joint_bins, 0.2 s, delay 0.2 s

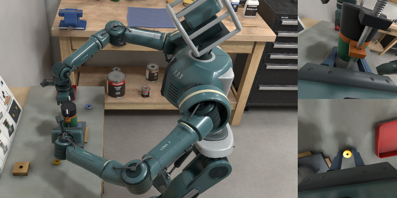R joints 98 14 -115 65 -72 73 46, 567 -96 26, -1 0 -100, 0 -100 0, 33. L joints 67 39 -80 78 -35 51 -85, 529 48 65, 0 -94 -34, -100 0 0, 58. Torso joints 367. Base. Camera 356 1043 988, -11 -78 -61, -99 8 7

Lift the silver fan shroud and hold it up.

143 141 125 169 116 116 156 97 132 130 128 132 127 128 134 108 128 128 128 128
